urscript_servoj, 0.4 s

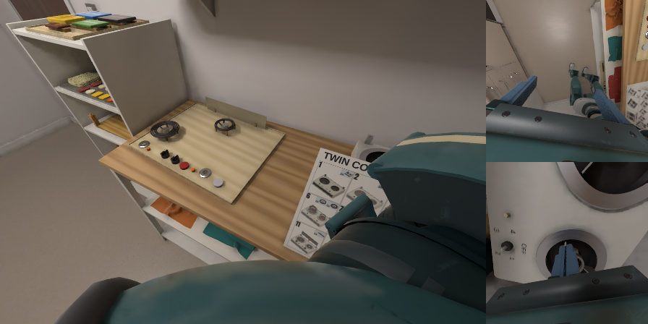R joints 92 117 -114 50 -76 73 -126, 12 -788 104, 0 0 -100, 84 -55 -1, 1. L joints -4 133 35 104 139 -101 34, 328 296 493, 0 0 -100, 0 -100 0, 110. Torso joints 495. Base. Head -34 46. Camera 96 -46 564, 58 -39 -72, -56 -83 0
servoj([1.5990, 2.0386, -1.9897, 0.8764, -1.3237, 1.2685, -2.1919]) # right
rq_move(252) # right
servoj([-0.0653, 2.3156, 0.6132, 1.8103, 2.4329, -1.7696, 0.6001]) # left
rq_move(0) # left
set_torso([0.495])
set_base([0.000, 0.000, 0.0000])
set_head([-0.5989, 0.7968])

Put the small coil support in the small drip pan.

servoj([1.6270, 2.0284, -2.0393, 0.8628, -1.3121, 1.2451, -2.1968]) # right
rq_move(254) # right
